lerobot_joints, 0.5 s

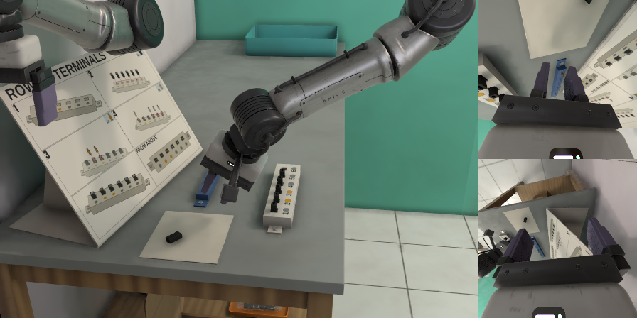R joints 22 -10 12 96 -15 -115 -14, 507 -246 265, 0 0 -100, 0 -100 0, 94. L joints 33 22 -86 82 66 -50 48, 316 0 61, -22 -45 -87, -5 -88 47, 28. Torso joints 581. Camera 1155 193 519, -89 -16 -42, -17 99 -2
{"right_j1.pos": 21.8, "right_j2.pos": -9.6, "right_j3.pos": 12.0, "right_j4.pos": 95.9, "right_j5.pos": -14.7, "right_j6.pos": -115.1, "right_j7.pos": -14.1, "right_grip.pos": 100, "left_j1.pos": 32.5, "left_j2.pos": 21.8, "left_j3.pos": -86.1, "left_j4.pos": 82.2, "left_j5.pos": 65.5, "left_j6.pos": -49.7, "left_j7.pos": 48.4, "left_grip.pos": 30, "t1.pos": 581.4}

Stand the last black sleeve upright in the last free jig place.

{"right_j1.pos": 21.8, "right_j2.pos": -9.7, "right_j3.pos": 12.0, "right_j4.pos": 95.9, "right_j5.pos": -14.6, "right_j6.pos": -115.1, "right_j7.pos": -14.1, "right_grip.pos": 100, "left_j1.pos": 41.9, "left_j2.pos": 5.2, "left_j3.pos": -99.4, "left_j4.pos": 67.4, "left_j5.pos": 43.8, "left_j6.pos": -58.9, "left_j7.pos": 42.4, "left_grip.pos": 30, "t1.pos": 581.2}
